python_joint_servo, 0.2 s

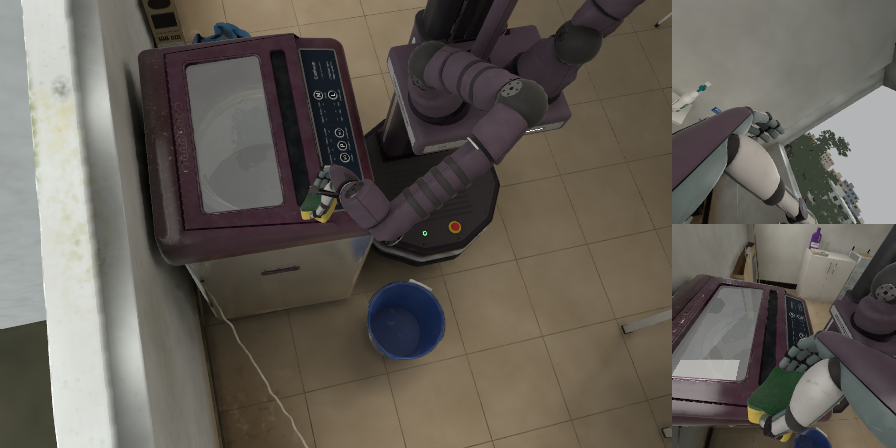R joints -34 56 -93 106 14 75 155, 317 -535 1075, -2 -41 -91, -92 37 -15, 71, tips 16 -1 140, 21 84 140, 4 86 140, -12 89 136, -28 82 121. L joints -19 -12 -7 94 64 44 14, 489 78 1555, 0 -99 10, -100 0 -1, 114, tips 15 24 137, 21 -109 141, 4 -109 141, -13 -110 136, -28 -111 118. Torso joints 578. Camera 830 -706 2386, -32 14 -94, 23 97 7
right.servo_j([-0.589, 0.977, -1.618, 1.844, 0.237, 1.317, 2.710])
right.gripper.move(0.071)
right.move_thumb(0.016, -0.001, 0.140)
right.move_index(0.021, 0.084, 0.140)
right.move_middle(0.004, 0.086, 0.140)
right.move_ring(-0.012, 0.089, 0.136)
right.move_little(-0.028, 0.082, 0.121)
left.servo_j([-0.325, -0.209, -0.118, 1.646, 1.124, 0.772, 0.243])
left.gripper.move(0.114)
left.move_thumb(0.015, 0.024, 0.137)
left.move_index(0.021, -0.109, 0.141)
left.move_middle(0.004, -0.109, 0.141)
left.move_ring(-0.013, -0.110, 0.136)
left.move_little(-0.028, -0.111, 0.118)
torso.move(0.578)

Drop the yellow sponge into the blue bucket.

right.servo_j([-0.581, 0.983, -1.535, 1.723, 0.313, 1.331, 2.753])
right.gripper.move(0.056)
right.move_thumb(0.015, 0.003, 0.140)
right.move_index(0.021, 0.083, 0.140)
right.move_middle(0.004, 0.083, 0.140)
right.move_ring(-0.012, 0.088, 0.136)
